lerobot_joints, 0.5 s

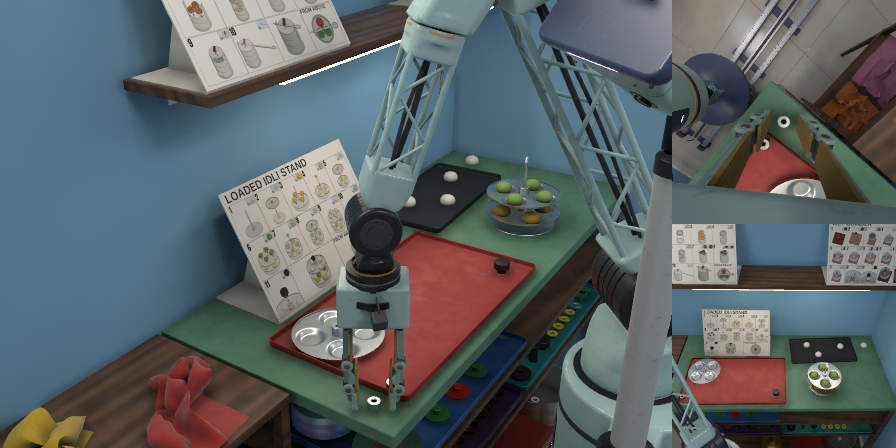R joints -39 22 141 0 17 98, 395 291 852, 0 0 -100, 86 51 0, 52. Torso joints 14. Camera -175 1226 1715, 51 -74 -43, -83 -56 -2
{"j1.pos": -38.6, "j2.pos": 22.1, "j3.pos": 140.9, "j4.pos": -0.3, "j5.pos": 17.1, "j6.pos": 98.2, "grip.pos": 30, "t1.pos": 13.7}

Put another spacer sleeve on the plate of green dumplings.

{"j1.pos": -38.6, "j2.pos": 22.4, "j3.pos": 141.2, "j4.pos": -0.3, "j5.pos": 16.3, "j6.pos": 98.3, "grip.pos": 30, "t1.pos": 13.8}
